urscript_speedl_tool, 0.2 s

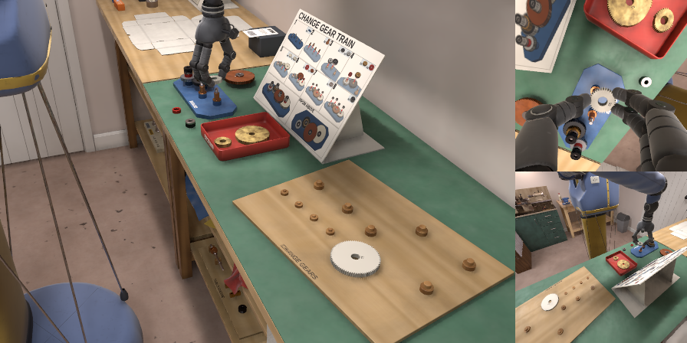R -118 599 1439, -1 100 0, -67 0 -74, 33, tips 0 -28 176, 15 28 178, -15 28 178. Base. Camera 1571, 0 54 84, 100 -1 0

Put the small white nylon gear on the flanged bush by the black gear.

speedl(in_tool([-0.198, -0.058, 0.003, 0.00, 0.00, 0.00]), a=5)
rq_move(224)
set_thumb([0.000, 0.000, 0.000])
set_index([0.000, 0.000, 0.000])
set_middle([0.000, 0.000, 0.000])
set_base([0.000, 0.000, 0.00])
